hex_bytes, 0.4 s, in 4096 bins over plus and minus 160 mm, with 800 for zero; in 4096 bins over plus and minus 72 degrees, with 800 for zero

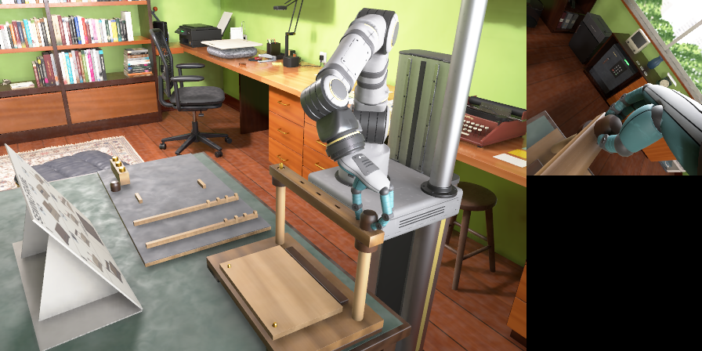R 180 373 638, 0 100 1, 65 1 -76, 22, tips 11 21 104, 19 56 105, 5 56 105. Base. Camera 620, 0 42 91, 100 0 0

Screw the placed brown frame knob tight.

80C801800808805C0DE84800800800800800800800800800800800800
